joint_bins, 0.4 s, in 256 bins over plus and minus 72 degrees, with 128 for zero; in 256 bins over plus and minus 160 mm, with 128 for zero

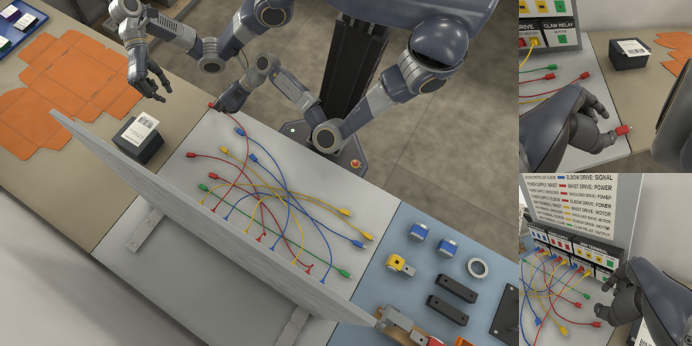R joints 61 47 -10 90 80 -115 -6, 414 -368 272, -1 62 -79, 96 23 17, 11, tips 15 28 124, 15 66 126, 7 44 74, -10 40 66, -21 39 60. L joints -46 42 -63 75 -11 -78 124, 255 -333 58, 2 -60 -80, -100 -4 0, 12, tips 14 -28 124, 15 -66 126, 6 -43 74, -10 -40 66, -22 -39 60. Torso joints 530. Base. Camera 739 180 1056, -31 -23 -92, -54 84 -3

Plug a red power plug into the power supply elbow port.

128 128 128 128 128 128 128 29 128 128 128 128 128 128 128 128 128 128 128 128 128 128 128 122 129 129 114 126 137 134 31 128 128 128 128 128 128 128 128 128 128 128 128 128 128 128 128 128 128 128
